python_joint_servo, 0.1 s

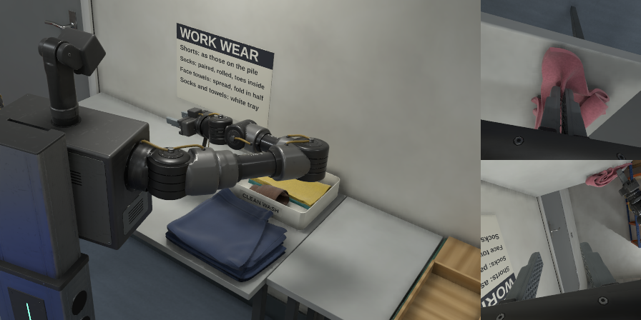R joints 82 49 -94 125 -5 -12 82, 525 -52 987, 41 89 -21, -91 42 0, 51. L joints 107 85 -123 106 -52 -9 95, 451 568 776, 37 -2 -93, 21 98 6, 4. Torso joints 625. Base. Camera -896 -768 1847, 80 28 -54, 36 -93 5
right.servo_j([1.433, 0.861, -1.636, 2.177, -0.094, -0.202, 1.436])
right.gripper.move(0.051)
left.servo_j([1.862, 1.486, -2.155, 1.850, -0.914, -0.164, 1.657])
left.gripper.move(0.004)
torso.move(0.625)
base.move(0.000, 0.000, 0.000)

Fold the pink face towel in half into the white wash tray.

right.servo_j([1.432, 0.862, -1.636, 2.177, -0.093, -0.202, 1.435])
left.servo_j([1.900, 1.485, -2.115, 1.862, -0.992, -0.151, 1.681])
left.gripper.move(0.000)
